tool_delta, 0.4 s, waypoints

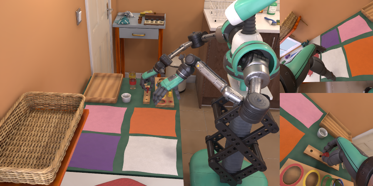R 53 934 1598, 0 100 0, -100 0 10, 10, tips 15 32 124, 24 54 125, 6 60 126, -10 42 57, -22 41 51. L 133 747 1187, 0 100 0, 98 0 20, 96, tips 15 12 123, 21 -106 124, 4 -106 125, -13 -107 122, -28 -104 102. Base. Camera 1782, 0 52 86, 100 -1 0

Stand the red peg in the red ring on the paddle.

R502495492500500500490t500510497i499497499m500492496r499500500l500500500 B500500500
